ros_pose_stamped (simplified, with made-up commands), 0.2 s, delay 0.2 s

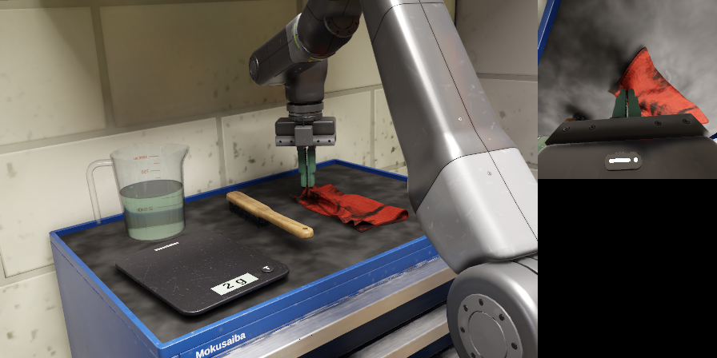R 656 -119 41, 0 0 -100, -61 -79 0, 3. Camera -206 386 343, 86 -42 -28, -45 -89 -6
pose: {position: {x: 0.6563, y: -0.1187, z: 0.0409}, orientation: {x: -0.947, y: 0.322, z: -0.002, w: 0.001}}
gripper: {position: 0.0025}

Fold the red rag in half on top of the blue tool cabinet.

pose: {position: {x: 0.6566, y: -0.1189, z: 0.0230}, orientation: {x: -0.947, y: 0.322, z: -0.001, w: 0.001}}
gripper: {position: 0.0004}
